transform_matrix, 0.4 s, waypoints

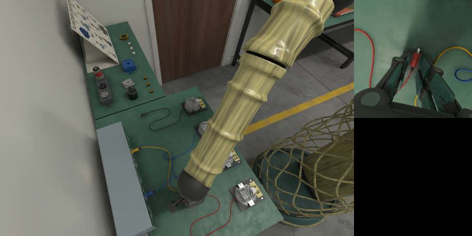R 784 178 18, 1 0 -100, 32 -95 0, 22. Camera 821 284 720, 0 -55 -84, -100 3 -2
matrix: 0.948 0.318 0.005 0.784 0.318 -0.948 -0.004 0.178 0.004 0.005 -1.000 0.018; gripper: 0.022

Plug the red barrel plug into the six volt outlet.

matrix: 0.948 0.318 0.005 0.783 0.318 -0.948 -0.004 0.178 0.004 0.005 -1.000 0.017; gripper: 0.000
